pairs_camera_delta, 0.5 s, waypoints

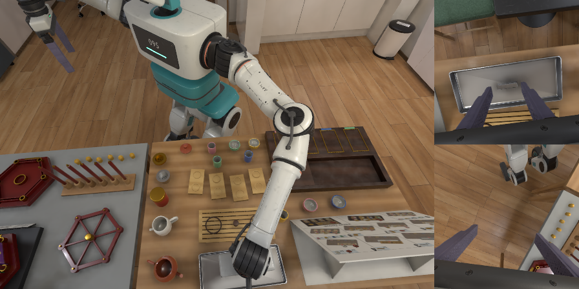R -570 -333 823, 3 55 83, 35 77 -53, 128. L 75 367 637, 3 55 83, -99 11 -3, 64. Base. Camera 783, -3 -55 -83

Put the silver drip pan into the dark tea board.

L: position x=-1 y=+17 z=+22 rotation rx=+0.0 ry=+0.1 rz=+0.2 grip=-40 | base forward=+0 left=+0 turn_left=+0.0
